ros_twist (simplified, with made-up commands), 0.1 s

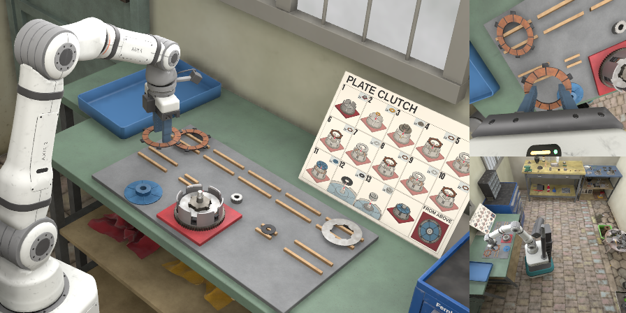R 522 -42 125, 0 0 -100, -55 -83 0, 43. Base. Camera -766 -903 1176, 72 37 -59, 48 -87 5

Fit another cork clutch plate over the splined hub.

twist: {linear: {x: -0.124, y: -0.200, z: 0.015}, angular: {x: 0.00, y: -0.02, z: -0.16}}
gripper: {position: 0.046}
cmd_vel: {linear: {x: 0.000, y: 0.000}, angular: {z: 0.00}}
